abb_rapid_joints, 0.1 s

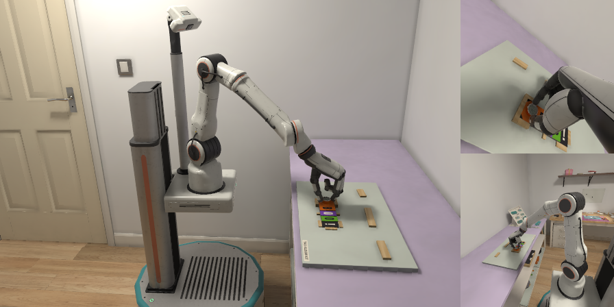R joints 35 5 118 32 35 -74, 552 -237 56, 0 0 -100, 100 -3 1, 12, tips 15 43 177, 25 89 178, 10 63 99, -14 59 88, -31 57 79. Torso joints 352. Base. Camera 324 -1571 770, -9 92 -37, 100 8 -3
MoveAbsJ [35.4,5.4,118.1,31.8,35.3,-73.5], vmax, fine, tool0;
g_MoveTo 11.8;
Set_thumb [15.5,43.0,176.6];
Set_index [25.2,89.2,177.9];
Set_middle [9.6,63.0,98.6];
Set_ring [-13.6,59.1,87.9];
Set_little [-30.6,57.1,78.7];
Set_torso [351.7];
Set_base [0.0,0.0,0.0];

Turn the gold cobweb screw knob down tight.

MoveAbsJ [35.3,5.4,118.1,31.7,35.3,-73.3], vmax, fine, tool0;
g_MoveTo 11.2;
Set_thumb [21.4,42.1,176.6];
Set_index [21.7,91.2,177.9];
Set_middle [9.6,62.9,97.8];
Set_ring [-13.6,59.2,88.1];
Set_little [-30.3,57.1,78.7];
